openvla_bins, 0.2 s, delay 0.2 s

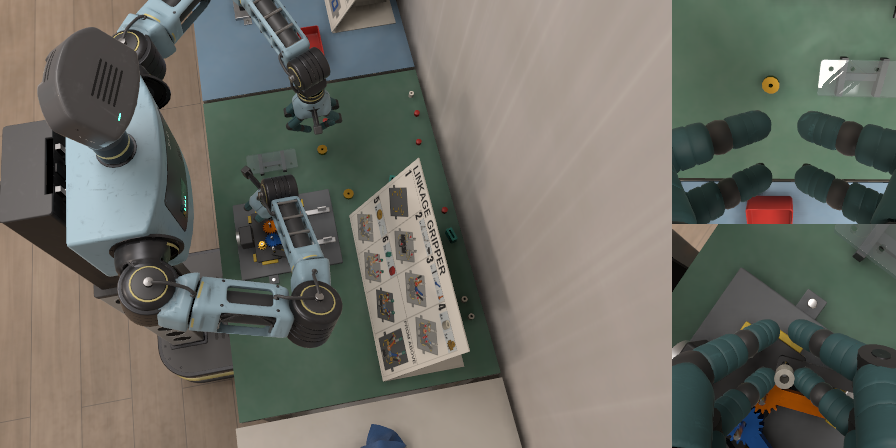R -181 -50 1414, -29 8 96, 69 -68 26, 4, tips 19 -10 130, 19 10 130, -19 14 131, -19 -13 131. L -53 -235 1366, 1 35 94, -98 18 -6, 13, tips 19 15 109, 19 -15 109, -19 -15 109, -19 14 109. Base. Camera 1371, -2 -37 -93

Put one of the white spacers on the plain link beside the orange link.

128 129 130 128 128 128 9 128 128 128 128 128 128 128 128 128 128 128 128 128 128 128 128 128 128 29 128 128 128 128 128 128 128 128 128 128 128 128 128 128 128
